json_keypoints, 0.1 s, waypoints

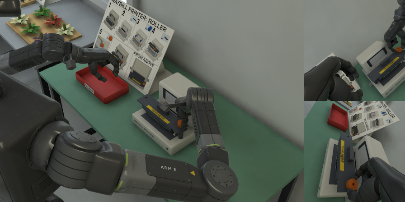R 514 -185 123, 0 0 -100, 66 75 0, 10, tips 15 30 123, 15 66 125, 6 44 64, -10 41 57, -22 41 52. L 461 87 241, 25 -24 -94, -83 44 -34, 28, tips 15 -25 124, 23 -68 125, 7 -68 125, -10 -40 66, -21 -39 60. Base. Camera -304 -647 1052, 61 44 -66, 58 -81 -1
{"right": {"points": [513.4, -184.9, 242.6, 503.7, -196.6, 122.6, 523.4, -174.0, 122.6], "thumb": [15.1, 30.1, 123.3], "index": [14.9, 66.3, 124.8], "middle": [6.3, 43.9, 63.6], "ring": [-10.1, 41.0, 57.0], "little": [-21.6, 41.0, 51.7]}, "left": {"points": [431.0, 116.6, 353.7, 441.5, 97.8, 233.3, 481.1, 76.8, 249.4], "thumb": [15.1, -25.4, 123.9], "index": [23.4, -67.8, 124.9], "middle": [6.8, -68.2, 124.9], "ring": [-9.9, -39.9, 66.3], "little": [-21.4, -39.2, 59.6]}, "base": [0.0, 0.0, 0.000]}

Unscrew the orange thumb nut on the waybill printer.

{"right": {"points": [512.4, -182.9, 242.7, 509.8, -192.7, 122.7, 515.5, -173.5, 122.7], "thumb": [17.1, 44.7, 119.0], "index": [18.2, 48.6, 119.2], "middle": [6.3, 44.2, 63.6], "ring": [-10.5, 41.3, 56.7], "little": [-21.6, 42.0, 50.7]}, "left": {"points": [430.5, 117.1, 354.0, 441.3, 98.4, 233.6, 480.4, 77.7, 249.5], "thumb": [15.2, -25.1, 124.0], "index": [23.4, -67.9, 124.9], "middle": [6.8, -68.3, 124.9], "ring": [-9.9, -40.0, 65.4], "little": [-20.9, -39.1, 59.0]}, "base": [0.3, 0.2, 0.000]}
